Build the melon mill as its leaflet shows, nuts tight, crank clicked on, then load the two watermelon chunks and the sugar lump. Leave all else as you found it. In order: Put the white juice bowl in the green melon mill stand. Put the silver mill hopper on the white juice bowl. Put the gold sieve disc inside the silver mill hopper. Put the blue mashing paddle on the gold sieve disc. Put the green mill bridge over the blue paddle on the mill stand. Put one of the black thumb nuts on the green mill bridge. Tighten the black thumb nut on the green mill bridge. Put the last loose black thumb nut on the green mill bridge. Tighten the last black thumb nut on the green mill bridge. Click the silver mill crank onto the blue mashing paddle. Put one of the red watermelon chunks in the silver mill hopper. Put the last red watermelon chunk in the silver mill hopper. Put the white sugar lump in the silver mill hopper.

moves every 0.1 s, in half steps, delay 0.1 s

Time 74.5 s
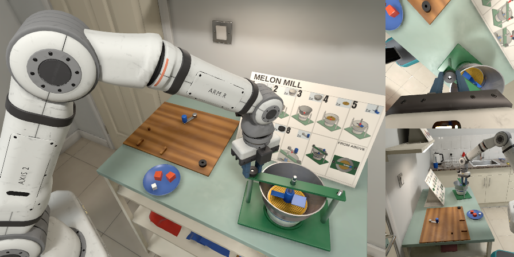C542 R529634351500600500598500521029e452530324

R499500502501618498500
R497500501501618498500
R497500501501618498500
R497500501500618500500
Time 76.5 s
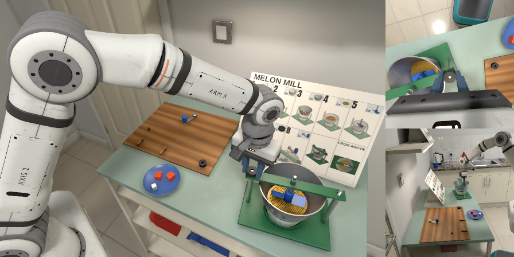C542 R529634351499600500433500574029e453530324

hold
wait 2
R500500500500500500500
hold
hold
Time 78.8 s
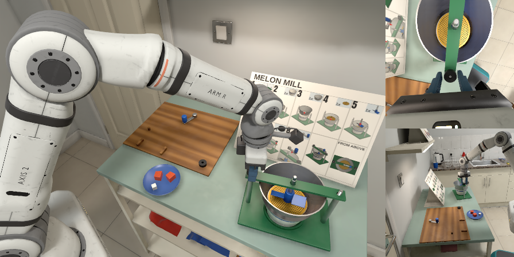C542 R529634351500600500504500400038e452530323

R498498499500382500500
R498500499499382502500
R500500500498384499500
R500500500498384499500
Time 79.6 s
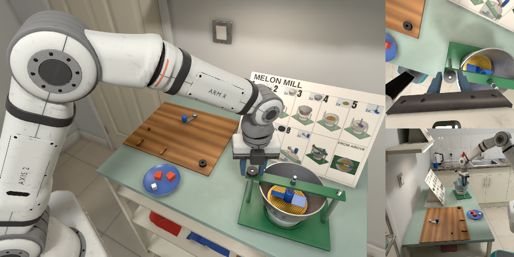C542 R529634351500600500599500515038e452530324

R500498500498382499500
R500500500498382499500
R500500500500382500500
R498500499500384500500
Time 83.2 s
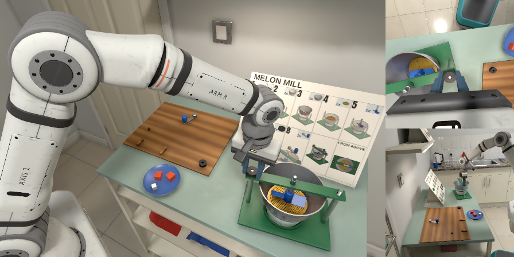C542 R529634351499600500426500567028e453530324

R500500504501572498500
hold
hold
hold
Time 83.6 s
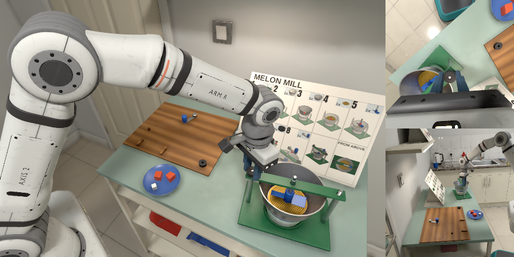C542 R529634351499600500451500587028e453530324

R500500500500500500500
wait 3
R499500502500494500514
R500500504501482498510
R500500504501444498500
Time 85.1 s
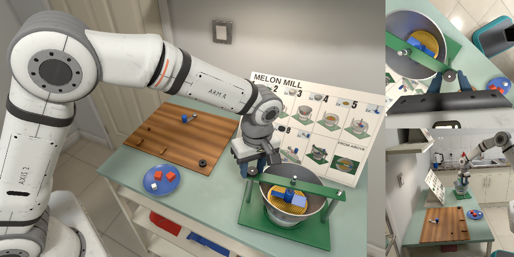C542 R529634351500600501413500451038e452530324

R500500500498380499500
R500500500498378499500
R498498499500378500500
R498498499499380502500
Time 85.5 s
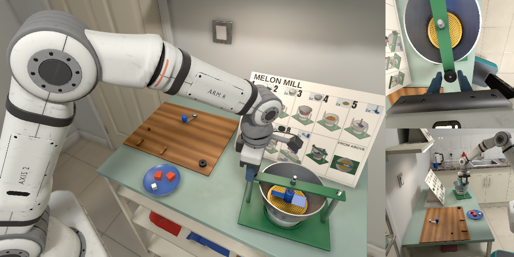C542 R529634351500600500481500402038e452530323

R500500500497380501500
R500500500498378499500
R500500500500386500462
R500500500500432500500
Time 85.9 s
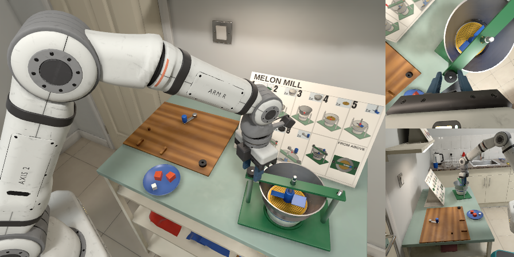C542 R529634351500600500562500422038e452530324

R500500500500490500500
R500500500500552500500
R496500502500596500500
R496500502502618501500
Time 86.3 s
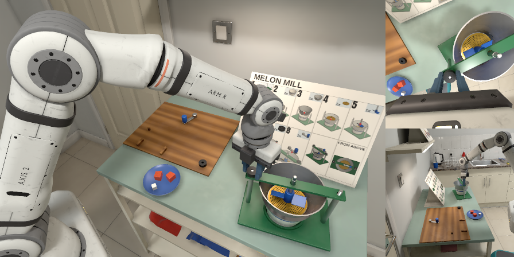C542 R529634351500600500559500419029e452530324

R496500502502624501500
R496500502502624501500
R496500502503624499500
R498500503503624499500
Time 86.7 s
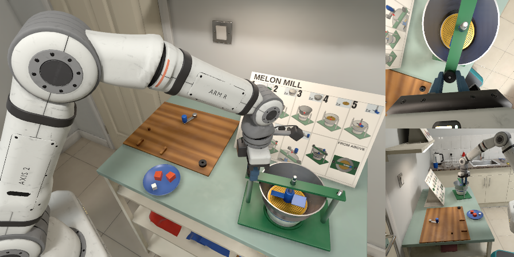C542 R529634351500600500477500403029e453530324

R498500503503622499500
R498500503503622499500
R498500503503624499500
R498500503503624499500
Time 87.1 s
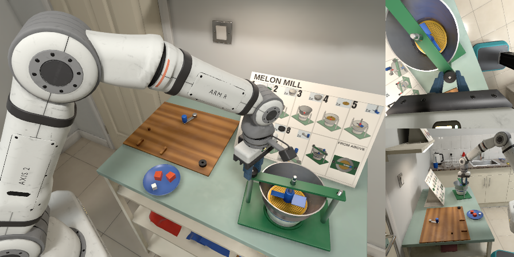C542 R529634351500600499411499454029e453530324

R498500503503624499500
R498500503501626498500
R498500499500620500500
R497500498500594500500
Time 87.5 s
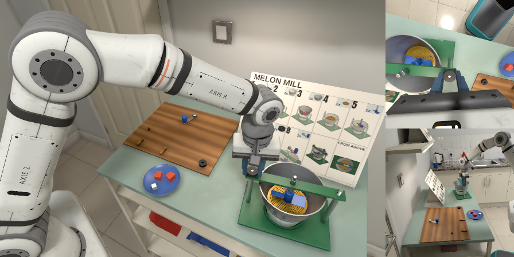C542 R529634351500600500407500537029e453530324

R497498501500464500500
hold
hold
hold
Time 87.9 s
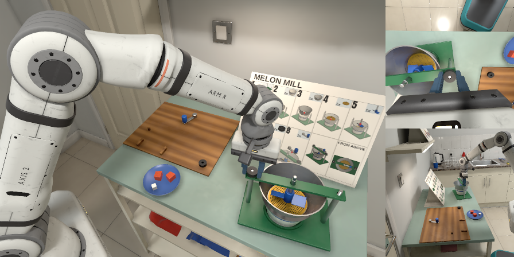C542 R529634351500600500405500532029e452530324

hold
R499498502500498500514
hold
hold
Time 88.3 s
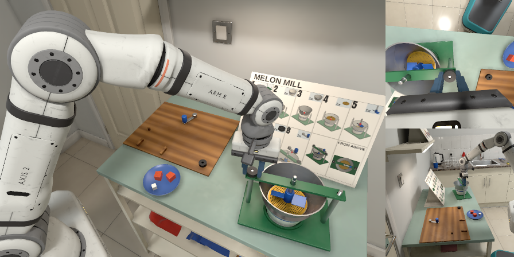C542 R529634351500600500405500532037e452530324

R500500500
R501490498
R498470499500498500500
R496444502500488500500
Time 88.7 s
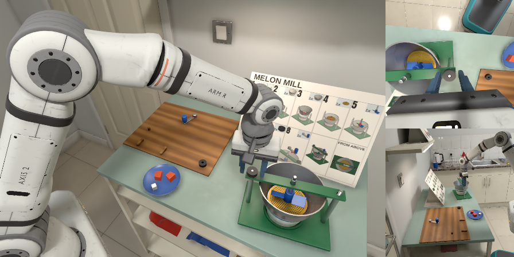C542 R529632351500600500405500531042e451529323

R489422510500468500500
R480416521500450500510
R465422535500440500500
R454436545499436502500
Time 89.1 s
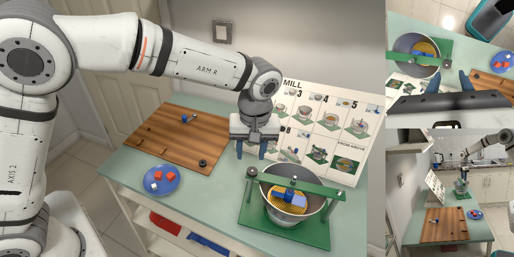C542 R525616355501600501400501500052e444524322

R450452551499436502500
R449470553499436502500
R449484553500436500500
R449496553500434500500
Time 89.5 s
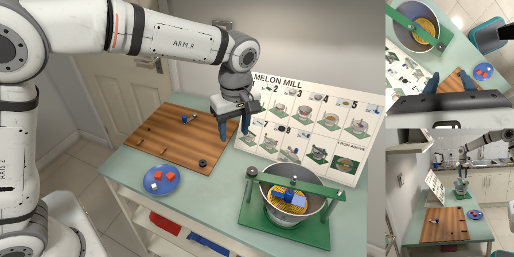C542 R514609366500600500411500455052e436521324

R450508551500434500500
R453520551499434502500
R455530547499436502500
R459540545502436501500
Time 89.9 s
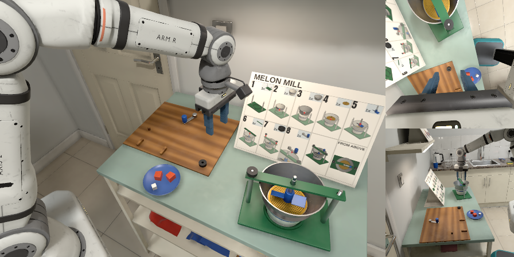C542 R504612376500600499441500419052e432520328

R463546541502436501500
R469550535500434500500
R471558532500434500500
R476564528500436500500
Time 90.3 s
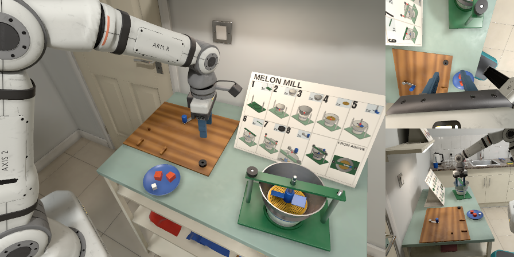C542 R497623384500600500484500401052e433522332

R482570522500436500500
R486576519500434500500
R488582516500434500500
R490586513500436500500
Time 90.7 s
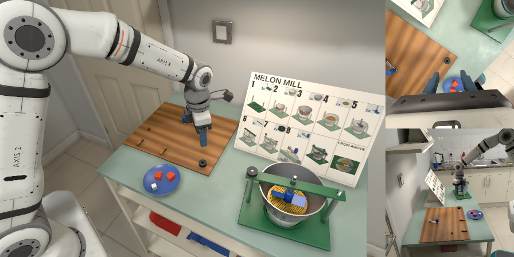C542 R494638388500600500531500405052e437526338

R494590510500438500500
R496584507500446500500
R496568502500460500500
R497544501500476500500
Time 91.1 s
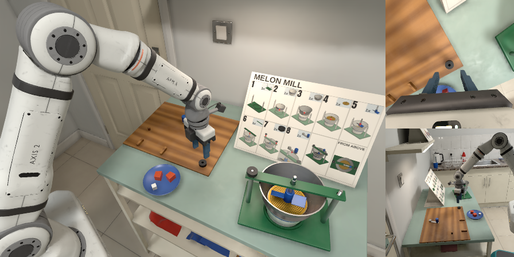C542 R493655390500600500564500423052e443532345

R500520500
hold
hold
hold
hold
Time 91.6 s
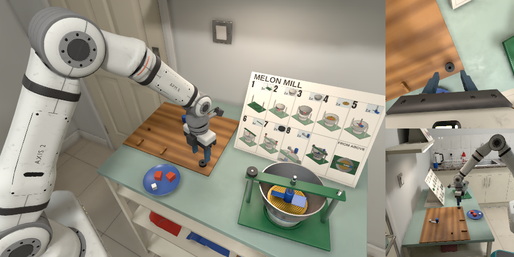C542 R493658390500600500567500426052e444533346

R502514501
R502530504
R502544504
R502546501
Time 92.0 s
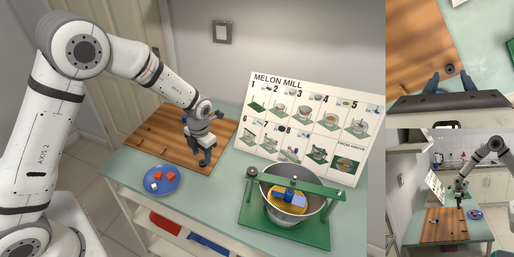C542 R493663390500600499567500426052e447536348

R500542500
R500534500501500498460
R500520500501500498460
R500508500500500500460
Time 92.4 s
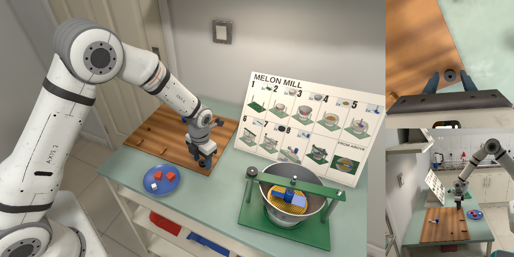C542 R493671390500600500567500426050e450539351

R500500500500500500460
R500500500500500500460
hold
hold
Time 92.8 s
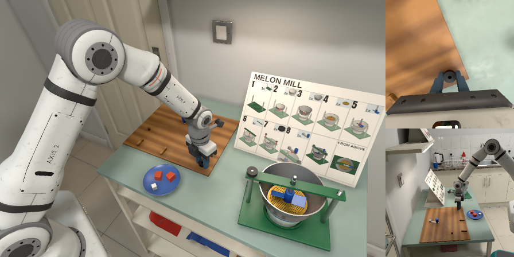C542 R493671390500600500567500426028e450540351

hold
R501494498
R502474497500496500500
R509450494500490500500
R527426479500476500500
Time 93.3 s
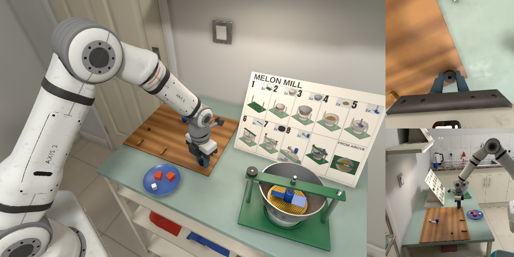C542 R494666390500600500570500428028e448537349

R548410464500462500500
R564402452500448500500
R570404447500442500500
R575412445498436499500
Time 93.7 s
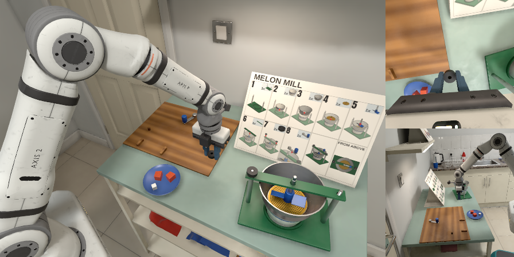C542 R506647381500600501590500455028e446531338

R577420444498434499500
R579428443497432501500
R579434443497432501500
R582442442498432499500
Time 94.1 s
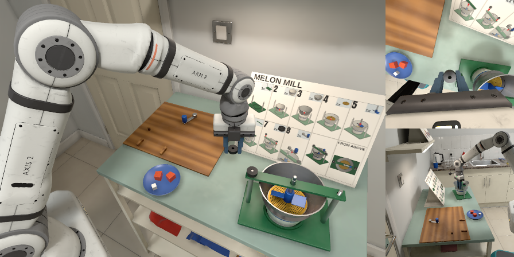C542 R523631370500600500600500502028e449530331

R584448443500432500500
R585452442500432500500
R589458439498432499500
R594462438499432497500
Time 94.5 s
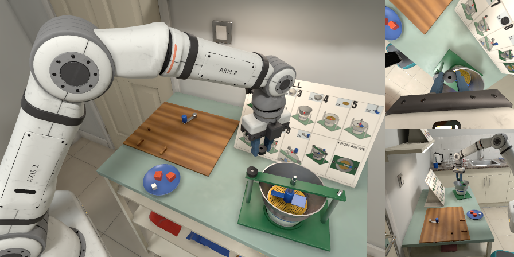C542 R540621358500600500587500549028e457534326

R598468435498432499500
R603480431500434500500
R604498430500436500500
R598522431500442500500
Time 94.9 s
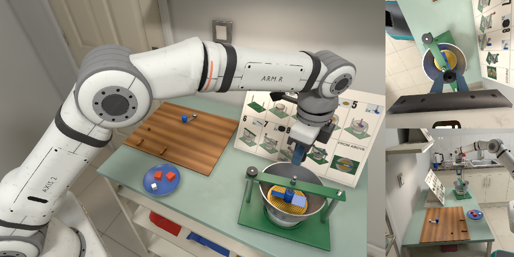C542 R561617344500600500555500583028e472546322

R586544440498450499500
R560552459499464497500
R532548478499476497500
R512526491501488498500
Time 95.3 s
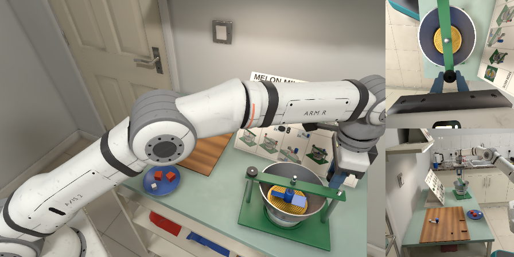C542 R575626335500600500530500595028e483561319

R504510498500496500500
hold
hold
hold
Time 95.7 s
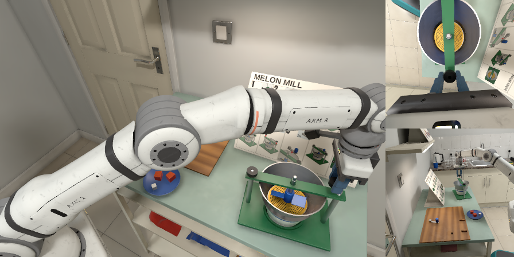C542 R575627335500600500528500596028e484562319

hold
R511502497
R520504494
R522508490
R517508492
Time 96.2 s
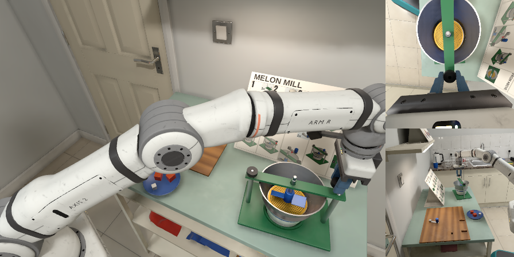C542 R578628334500600500529500596028e487567318

R509506496
R505506499
R503508499
R500510500
